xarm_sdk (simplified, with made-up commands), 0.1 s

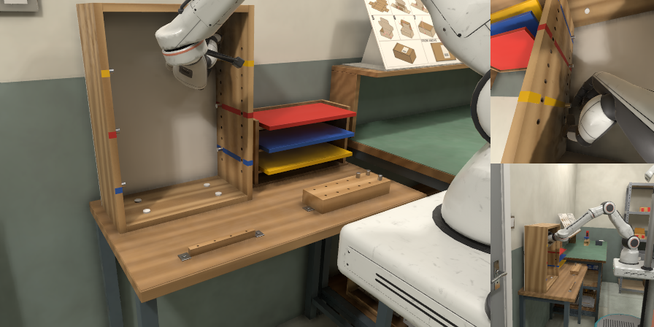R 813 49 382, 63 -71 30, 52 10 -85, 10, tips 25 44 155, 25 89 157, 9 62 105, -14 56 93, -30 56 83. Base. Camera -181 561 480, 80 -49 -35, -52 -85 0
arm.set_servo_cartesian([813.1, 48.8, 381.8, -70.3, 25.7, -129.5])
arm.set_gripper_position(60)
arm.move_thumb(24.6, 44.4, 154.7)
arm.move_index(24.7, 88.9, 156.6)
arm.move_middle(9.1, 61.7, 105.2)
arm.move_ring(-14.0, 56.5, 92.6)
arm.move_little(-30.3, 55.9, 83.5)
base.move(0.0, 0.0, 0.0)

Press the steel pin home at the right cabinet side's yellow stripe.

arm.set_servo_cartesian([813.5, 38.7, 381.7, -70.3, 25.7, -129.7])
arm.set_gripper_position(61)
arm.move_thumb(24.3, 44.8, 154.8)
arm.move_index(25.3, 89.5, 157.0)
arm.move_middle(8.8, 61.5, 105.6)
arm.move_ring(-14.2, 57.5, 93.4)
arm.move_little(-30.1, 55.9, 85.1)
base.move(0.0, 0.1, 0.0)
